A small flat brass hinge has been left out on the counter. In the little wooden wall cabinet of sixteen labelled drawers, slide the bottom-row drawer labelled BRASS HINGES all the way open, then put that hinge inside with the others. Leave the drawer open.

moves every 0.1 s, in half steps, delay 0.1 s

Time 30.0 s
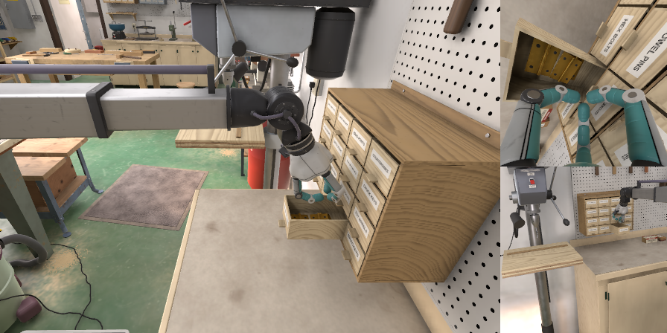C531 R548589366550586501586450503012t500486632i512507632m488507633e492536363

hold
hold
R496498502i501501501
R481498501t500496501i504503501m496502500
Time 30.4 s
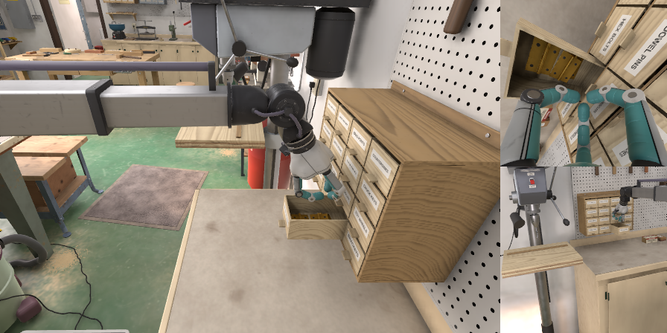C531 R547589367550586501586450503012t500486632i512507632m488507633e492536363

R462498498t500493500i507504500m493504500
R438498497t500490501i509505500m491505500
R423498497501500497500t500489500i510506500m490506500
R409496499t500488501i511506500m490506500
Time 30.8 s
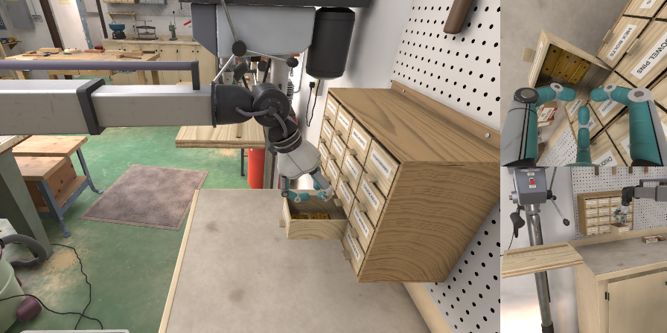C531 R536589366551586501586449503031t500476633i520512633m480512633e480536363

R404496498501500497500i508505501m492505501
R410498498499500498500m495503501
R423498497499500498500
R438500497
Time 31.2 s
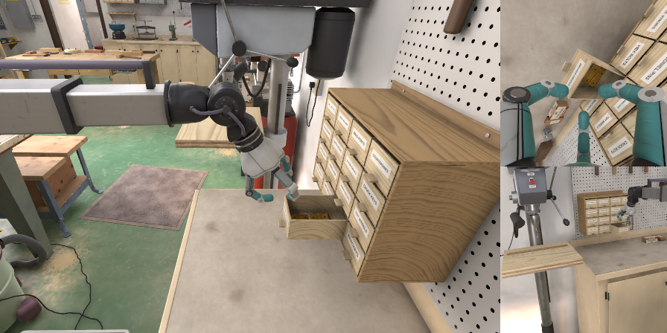C531 R518588366552585501585448503049t500467634i528516633m472516633e461536362

R452500498
R467500499
R478500498
R489500500
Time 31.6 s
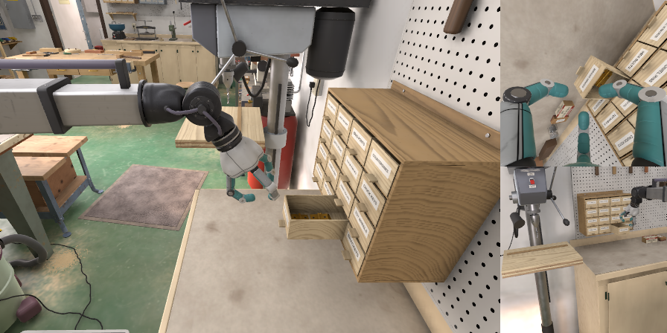C531 R511588365553585501585447503049t500467634i528516633m472517634e453536362

hold
R500500500
hold
hold
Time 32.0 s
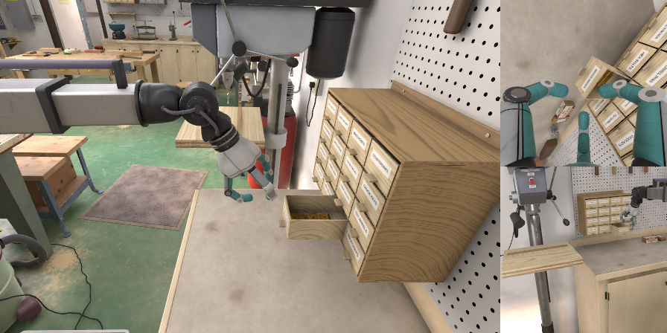C531 R510588365553585501585447503049t500467634i528516633m472517634e453536362

hold
hold
hold
hold
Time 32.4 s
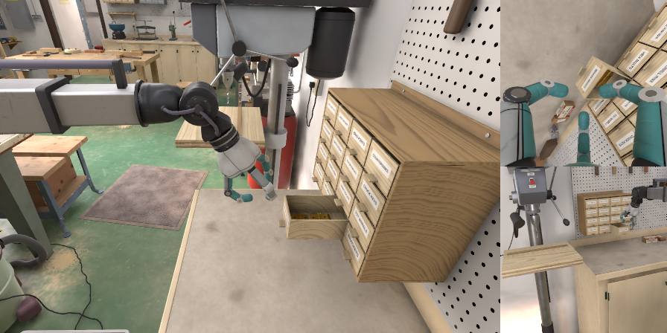C531 R510588365552585501585447503049t500467634i528516633m472517634e453536362

hold
hold
hold
hold
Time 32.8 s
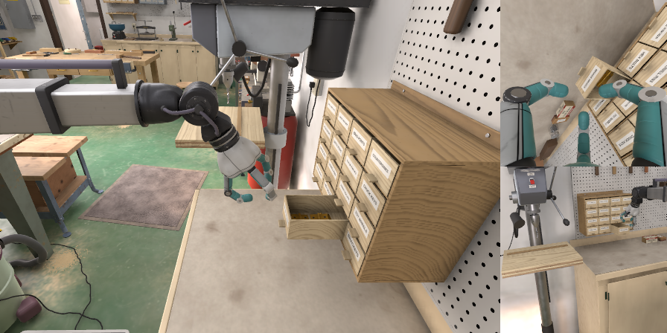C531 R510588365552585501585447503049t500467634i528516633m472517634e453536362

done
